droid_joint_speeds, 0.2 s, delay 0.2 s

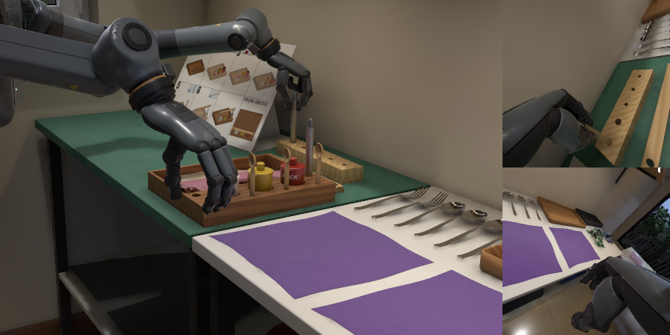R joints 103 136 -122 140 48 -61 76, 412 -489 956, 0 -1 -100, 76 -65 0, 55, tips 16 11 124, 27 82 125, 6 83 125, -16 83 121. L joints 56 46 -43 79 51 -64 26, 749 223 932, 4 2 -100, -98 20 -4, 6, tips 17 -35 123, 25 -59 124, 6 -57 124, -13 -41 58. Torso joints 598. Base. Camera 294 -1378 1264, 20 94 -29, 98 -21 2

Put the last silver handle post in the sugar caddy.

[0.00, 0.00, 0.00, 0.00, 0.00, 0.00, 0.00, 0.42, 0.000, 0.000, 0.000, 0.000, 0.000, 0.000, 0.000, 0.000, 0.000, 0.000, 0.000, 0.000, 0.06, 0.02, 0.03, 0.02, 0.04, -0.08, -0.01, 1.00, 0.000, 0.000, 0.000, 0.000, 0.000, 0.000, 0.000, 0.000, 0.000, -0.001, -0.006, -0.005, 0.000, 0.000, 0.000, 0.00]
